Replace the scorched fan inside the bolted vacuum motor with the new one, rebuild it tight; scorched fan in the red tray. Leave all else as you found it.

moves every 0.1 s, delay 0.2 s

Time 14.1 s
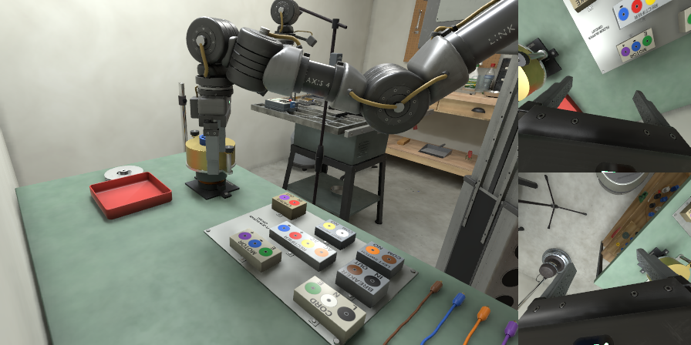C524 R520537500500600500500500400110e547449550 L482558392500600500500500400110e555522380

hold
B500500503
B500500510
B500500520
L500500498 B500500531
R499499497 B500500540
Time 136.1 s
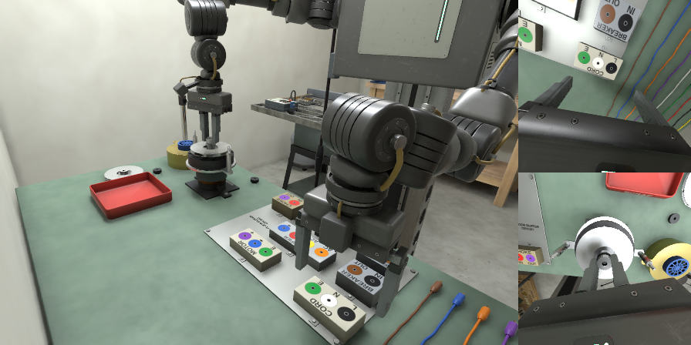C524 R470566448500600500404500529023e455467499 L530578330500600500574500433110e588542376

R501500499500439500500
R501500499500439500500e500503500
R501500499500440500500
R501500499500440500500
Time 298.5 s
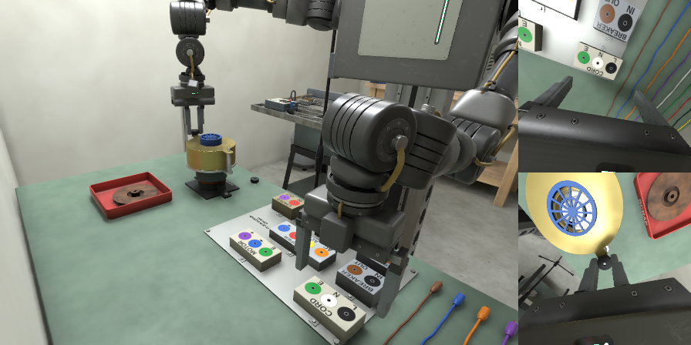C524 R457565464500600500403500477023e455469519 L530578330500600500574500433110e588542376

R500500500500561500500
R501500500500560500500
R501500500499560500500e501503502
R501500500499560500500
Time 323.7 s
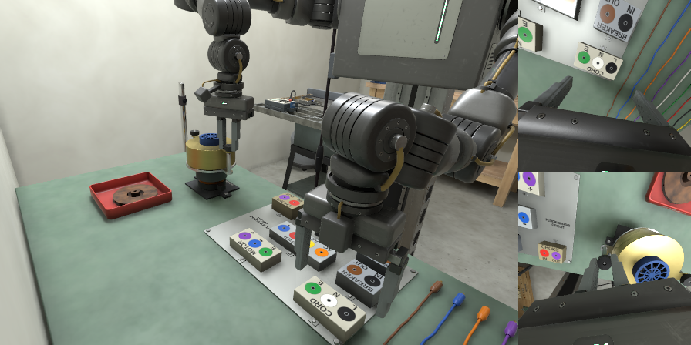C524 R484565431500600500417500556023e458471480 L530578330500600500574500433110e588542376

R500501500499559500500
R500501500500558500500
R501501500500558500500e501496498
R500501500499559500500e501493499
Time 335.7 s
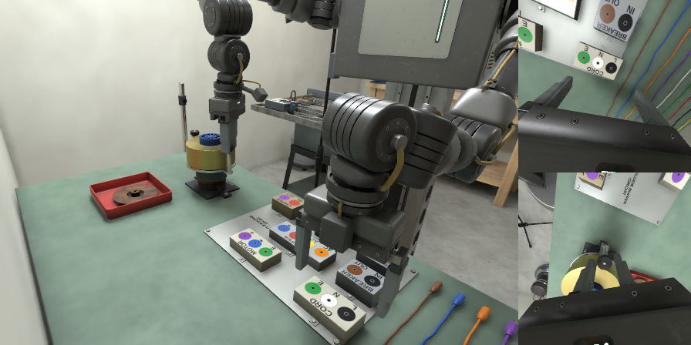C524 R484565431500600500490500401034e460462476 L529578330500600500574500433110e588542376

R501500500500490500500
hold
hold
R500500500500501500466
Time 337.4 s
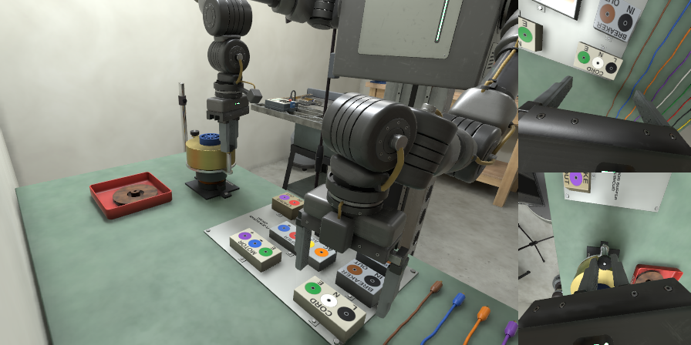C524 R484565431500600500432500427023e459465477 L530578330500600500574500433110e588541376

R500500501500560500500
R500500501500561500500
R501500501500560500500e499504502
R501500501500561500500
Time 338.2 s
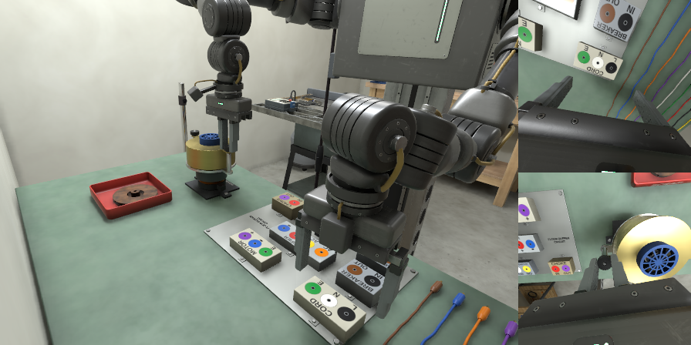C524 R484565431500600500441500581023e458470479 L529578330500600500574500433110e588542376

R501500500500559500500
R501500500500560500500
R501500500500561500500e499505502
R501500500500560500500e500500500
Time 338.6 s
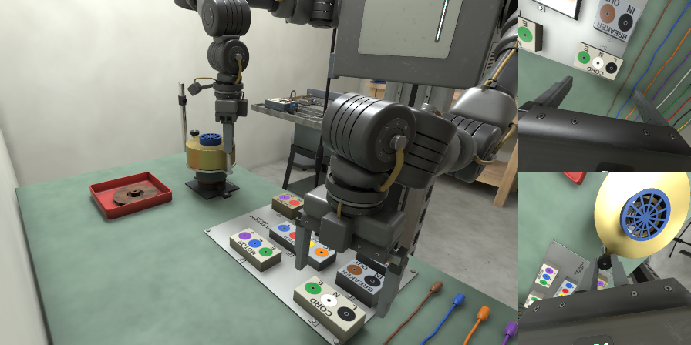C524 R484566431500600500524500597023e457472480 L529578330500600500574500433110e588541376

R501500500500560500500e501494498
R501500500500560500500
R501500500500561500500e500501500
R501500500500560500500
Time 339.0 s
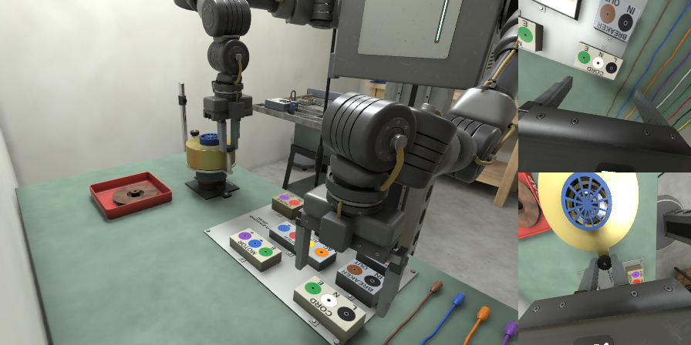C524 R484566432500600500590500543023e458471480 L529578330500600500574500433110e588542376

R501500500500560500500
R500500500500555500500e499504502
R500500500500546500500
R500500500500527500500
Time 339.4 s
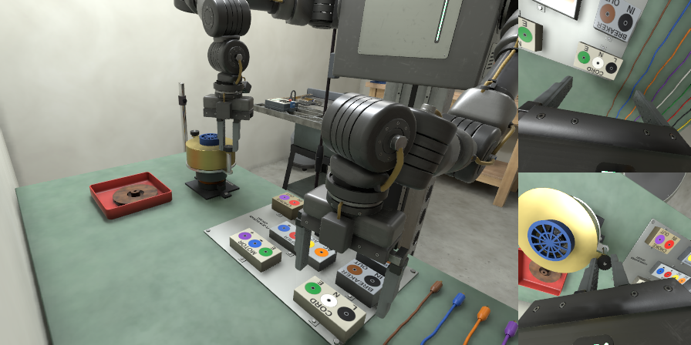C524 R484566432500600500592500461023e457473480 L530578330500600500574500433110e588542376

hold
hold
hold
R500500500500500500511
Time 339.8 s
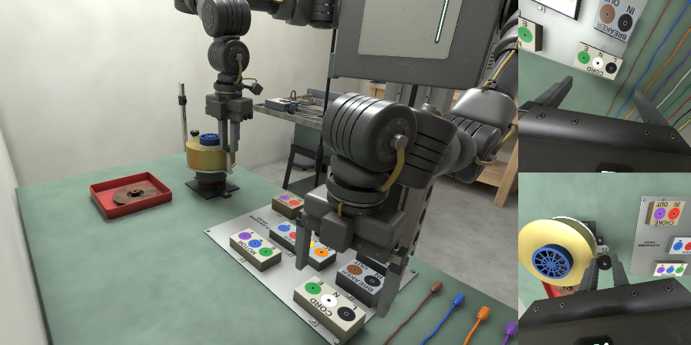C524 R484566432500600500580500440023e457474480 L530578330500600500574500433110e588542376

hold
hold
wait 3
R500499500500490500500
R500499500500473500500
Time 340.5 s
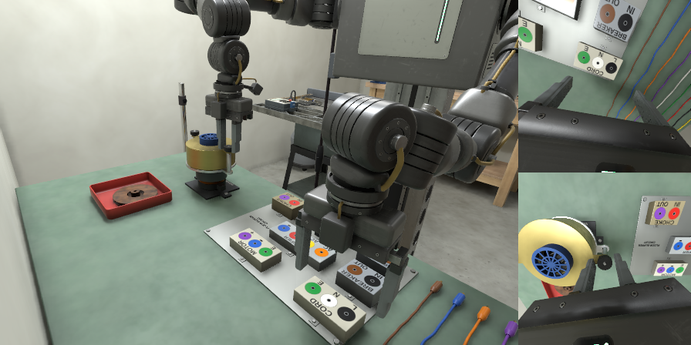C524 R484566432500600500580500440034e457474480 L530578330500600500574500433110e588542376

R500500500500457500500e501496498
R501500500500446500500
R501500499500441500500e501493497
R500500500500440500500
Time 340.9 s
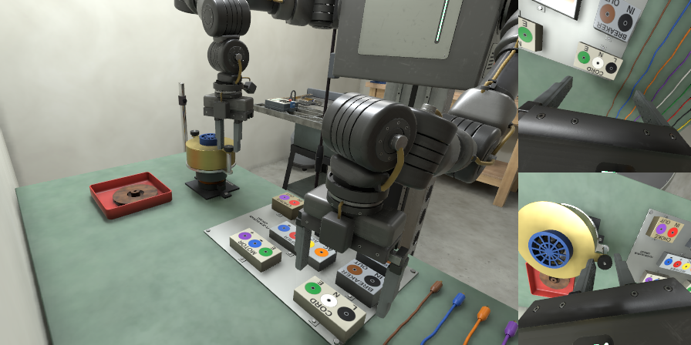C524 R484566432500600500598500481034e457472480 L529578330500600500574500433110e588542376

R500499500500440500500
R500500500500440500500e501494498
R500500500500440500500
R500500500500439500500
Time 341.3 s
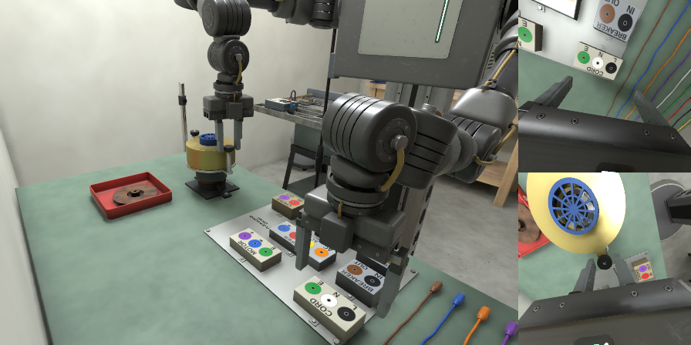C524 R484565431500600500577500563034e458470479 L530578330500600500574500433110e588542376

R501500500500440500500e501494498
R501500500500440500500
R500499500500440500500
R500499500499440500500e502493498
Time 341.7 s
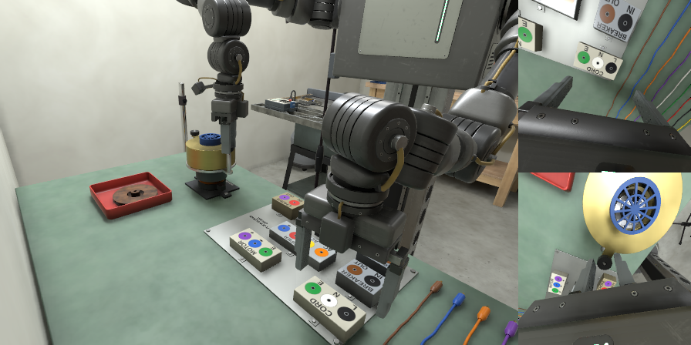C524 R484566431500600500500500600034e458468478 L530578330500600500574500433110e588542376

R500500500499440500500
R500500501500440500500
R500500501500439500500
R500500500500440500500e502493497
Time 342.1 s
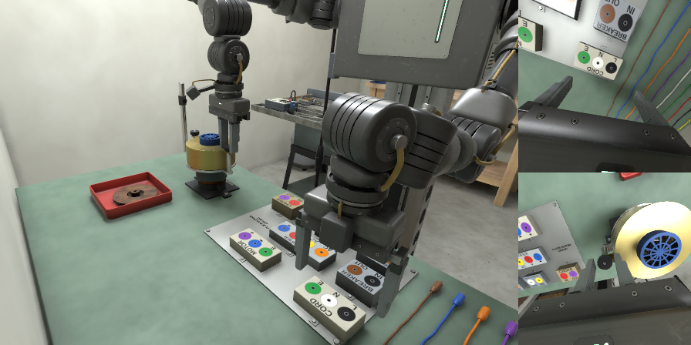C524 R484566431500600500423500564034e459465478 L530578330500600500574500433110e588542376

R500500500500441501500
R500499500500440501500
R501499500500440500500
R500500500500440500500e500502500
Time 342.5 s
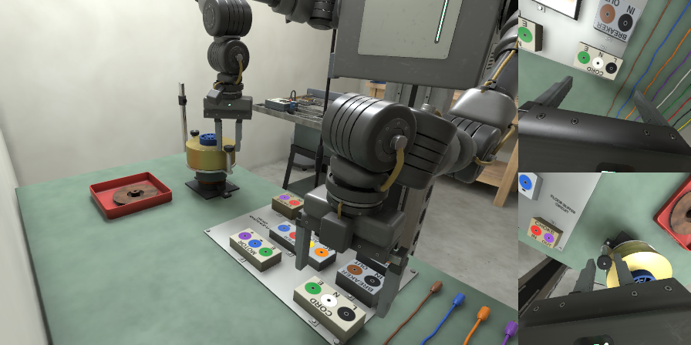C524 R484566432500600500402500481034e460463476 L530578330500600500574500433110e588542376

R500500500500441500500
R500500500500440500500
R500500500500443500500
R500500500500449500500
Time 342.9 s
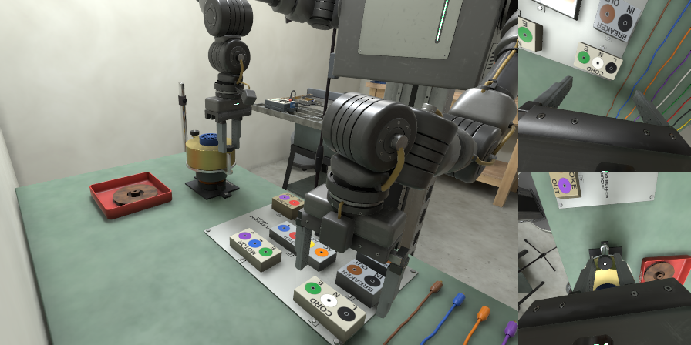C524 R484566432500600500452500412034e460463476 L529578330500600500574500433110e588542376

R500499500500463500500
R500499500500483500500
hold
hold
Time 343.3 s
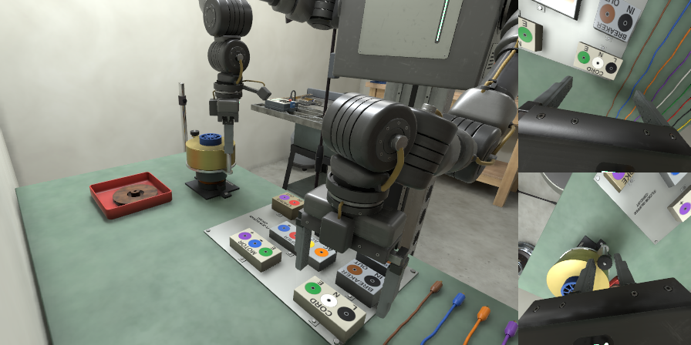C524 R484565431500600500513500401034e460462476 L530578330500600500574500433110e588542376

R500500500500500500466
hold
hold
hold
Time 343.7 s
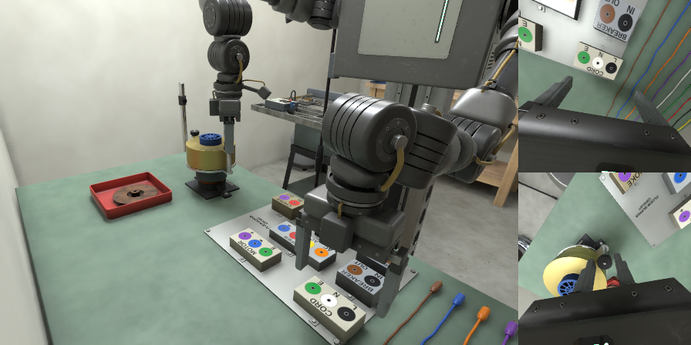C524 R484565431500600500515500401023e460462476 L530578330500600500574500433110e588542376

R501500500500503500500
R501500500500518500500
R501500500500536500500
R501500500500549500500e499502501
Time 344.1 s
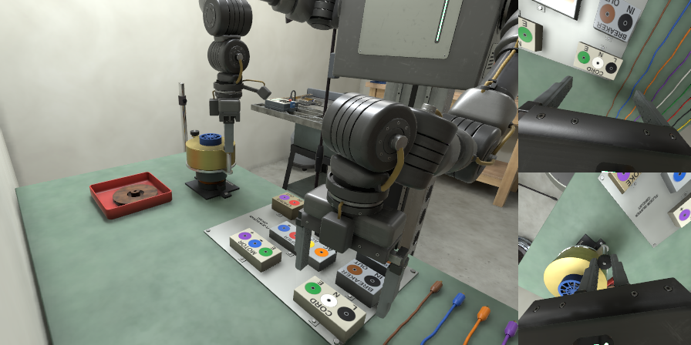C524 R484565431500600500504500400023e460462476 L529578330500600500574500433110e588542376

R501500500500556500500
R501500500500560500500
R501500500500560500500
R501500500500560500500e499505501
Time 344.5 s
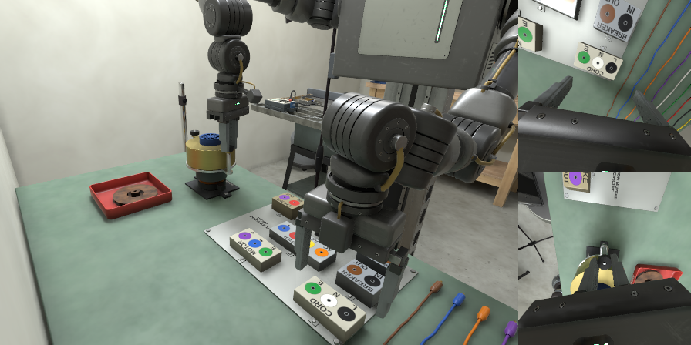C524 R484565431500600500432500427023e459464477 L529578330500600500574500433110e588542376

R501500500500560500500
R501500500500560500500
R501500500499560500500e499505502
R501500500499560500500
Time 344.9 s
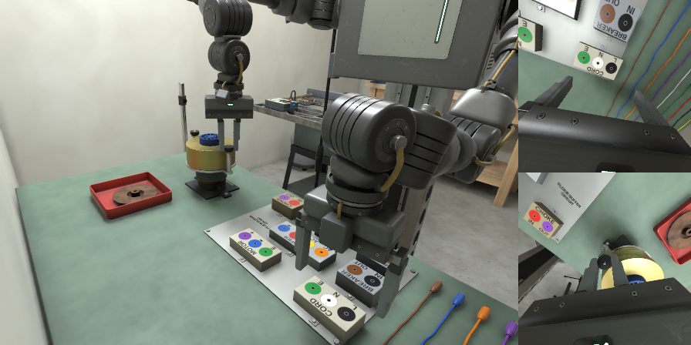C524 R484566431500600500400500505023e459467478 L529578330500600500574500433110e588542376

R500500500499559500500
R500500500499560500500
R500500500499561500500e499504502
R501500500499560500500
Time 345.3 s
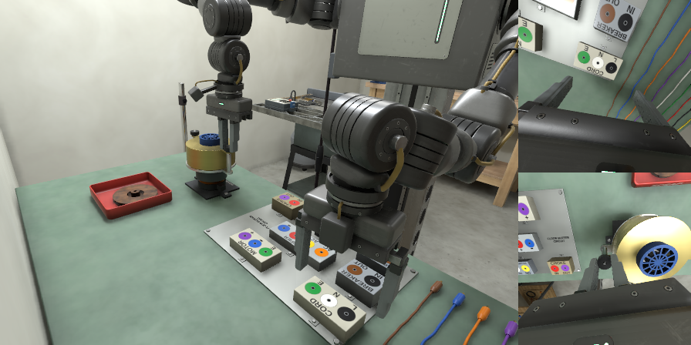C524 R484566431500600500441500581023e458469479 L530578330500600500574500433110e588542376

R501500500499560500500
R501500500499560500500
R500500500499561500500e499505503
R500500500499561500500
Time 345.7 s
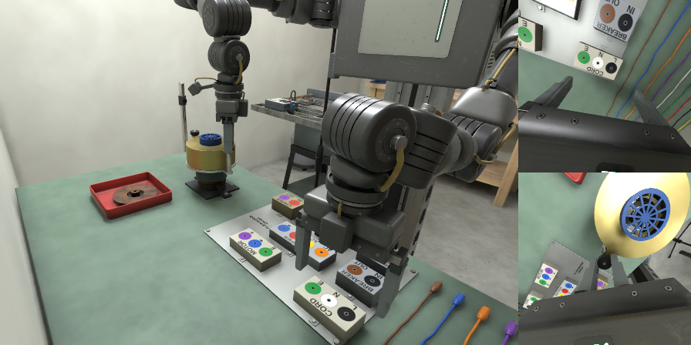C524 R484566431500600500523500597023e458471479 L529578330500600500574500433110e588541376

R501500500499560500500e500498501
R500500500499559500500e501493499
R500500500499560500500
R500500500500560500500
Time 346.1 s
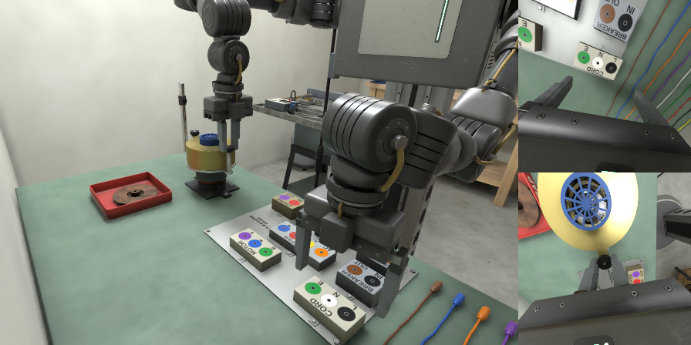C524 R484566431500600500590500544023e458471479 L529578330500600500574500433110e588541376

R500500500500559500500e499505502
R500500500500555500500
R500500500500546500500
R500500500500528500500
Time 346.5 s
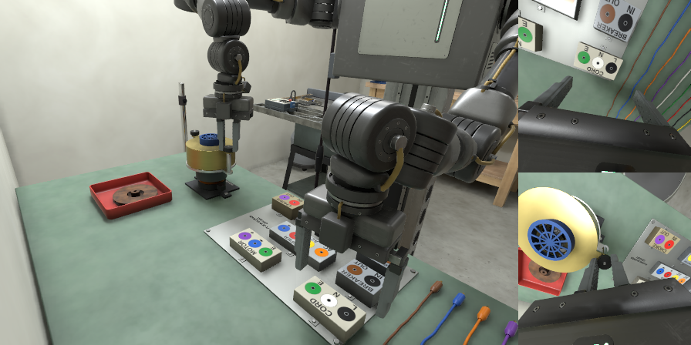C524 R484566431500600500592500462023e457473480 L530578330500600500574500433110e588542376

hold
hold
hold
R501500500500500500511
